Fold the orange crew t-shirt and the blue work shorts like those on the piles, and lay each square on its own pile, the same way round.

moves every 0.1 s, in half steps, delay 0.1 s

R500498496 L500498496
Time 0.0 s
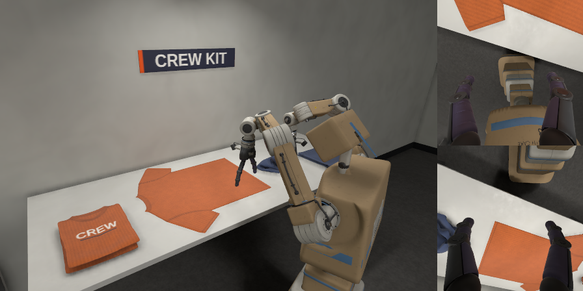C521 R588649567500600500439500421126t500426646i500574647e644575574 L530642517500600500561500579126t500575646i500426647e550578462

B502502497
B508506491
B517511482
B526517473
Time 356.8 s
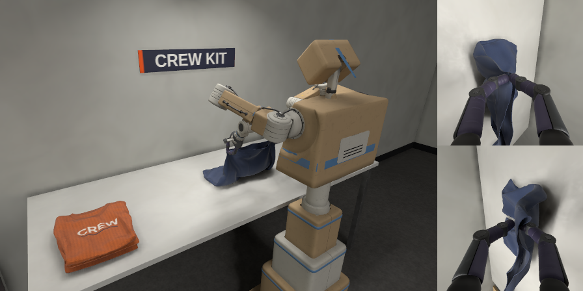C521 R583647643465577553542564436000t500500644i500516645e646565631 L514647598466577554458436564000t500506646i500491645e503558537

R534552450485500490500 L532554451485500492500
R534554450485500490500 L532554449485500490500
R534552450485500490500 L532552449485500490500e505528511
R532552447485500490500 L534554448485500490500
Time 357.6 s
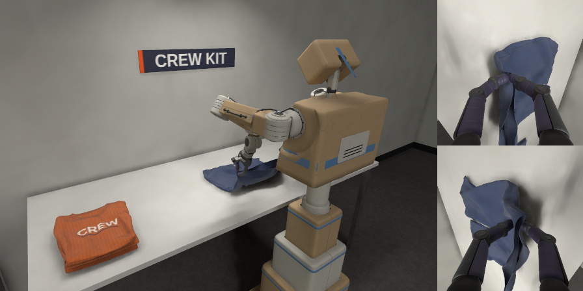C521 R596670622476590537549544425000t500500644i500516645e644579630 L527670578476590537451456575000t500506646i500490645e505572541

R532552449485500490500 L532554449485500490500
R534554448485500490500 L534554450483500490500
R532554447485500490500 L534554450485500490500
R534552450485500490500 L534552450485500490500e494558485
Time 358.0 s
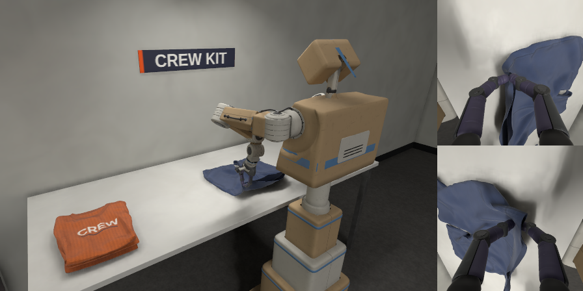C521 R603682612482595527552532421000t500500644i500516645e643587629 L534682568482594527448467579000t500506646i500490645e506581541

R534550448485500490500 L534552448485500490500
R532542449485498490500 L532544449487500490500
R530538453487500492500 L530538453487500490500
R525526463491500493500 L525526463491500493500
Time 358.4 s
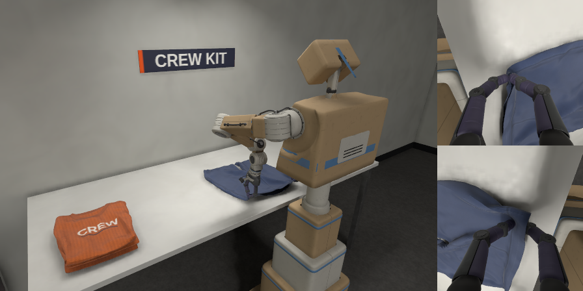C521 R610692602489598517554520418000t500500644i500516645e644595627 L541693558489598518446479582000t500506646i500490645e506592539

R519518472493500495500 L517518472493500495500
R510508483 L510508483
hold
hold
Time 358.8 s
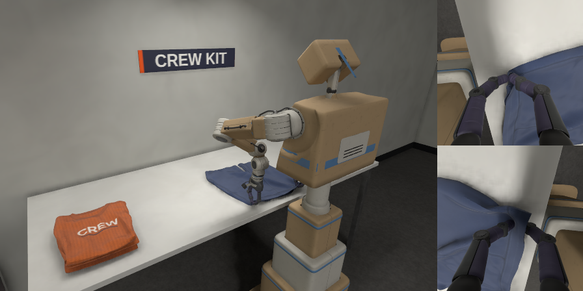C521 R614697596492599512554514417000t500501644i500516645e645599626 L545698552492599512446485583000t500506646i500490645e507596538

hold
hold
hold
R500498500
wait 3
